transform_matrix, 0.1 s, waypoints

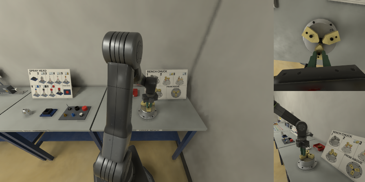R 350 -335 973, 0 1 -100, -18 -98 -1, 16. Base. Camera -90 -36 1543, 72 -32 -62, -40 -92 0
matrix: 0.983 -0.185 -0.001 0.350 -0.185 -0.983 0.005 -0.335 -0.002 -0.005 -1.000 0.973; gripper: 0.016
base: 0.000 0.000 0.000

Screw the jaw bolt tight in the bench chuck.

matrix: 0.996 -0.092 -0.002 0.350 -0.092 -0.996 0.005 -0.335 -0.003 -0.004 -1.000 0.973
